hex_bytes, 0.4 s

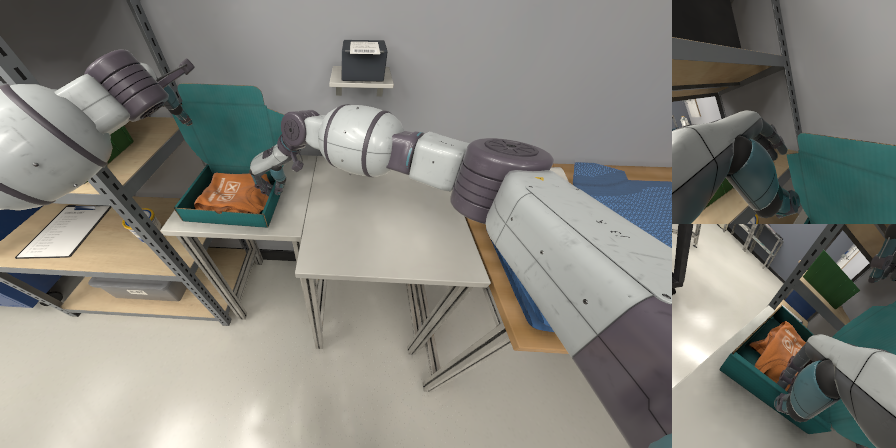R -203 524 619, -1 99 15, -100 -2 8, 5, tips 22 46 153, 30 71 154, 6 71 155. L -420 280 658, -3 81 58, 70 43 -57, 64, tips 21 -16 153, 30 -100 154, 6 -100 154. Base. Head 0 48. Camera 584, 0 74 67, 100 0 0

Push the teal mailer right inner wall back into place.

7EC7067FE7FE8087BBFFF8008008008008008008008008008187F68118168745FE6D77FE81C8008007DD8008007F1806800800800800800
